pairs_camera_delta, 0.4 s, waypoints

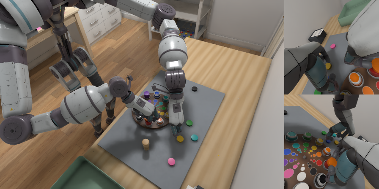R 24 127 911, 8 64 76, 89 30 -35, 15, tips 24 33 133, 26 83 135, 9 55 79. L 157 165 879, 8 64 76, -9 -76 65, 28, tips 25 -25 133, 25 -92 135, 9 -54 93. Base. Camera 846, -8 -65 -76

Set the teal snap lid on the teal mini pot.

R: position x=+62 y=-1 z=-4 rotation rx=+0.2 ry=+4.5 rz=+4.9 grip=-15 thumb thumb_x=+1 thumb_y=+4 thumb_z=-1 index index_x=+1 index_y=-4 index_z=-1 middle middle_x=+0 middle_y=+0 middle_z=+1 | L: position x=+92 y=+38 z=-11 rotation rx=+0.4 ry=+7.7 rz=+8.7 grip=-1 thumb thumb_x=+0 thumb_y=+1 thumb_z=+0 index index_x=+0 index_y=+0 index_z=+0 middle middle_x=+0 middle_y=+0 middle_z=+0 | base forward=+0 left=+0 turn_left=+0.0
